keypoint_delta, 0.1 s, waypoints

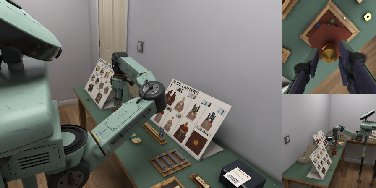R -95 456 936, 0 100 0, -28 0 -96, 32. Base. Camera 1438, 2 39 92, 100 -6 0

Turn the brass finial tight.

R500501500485499503513499498 B500500500
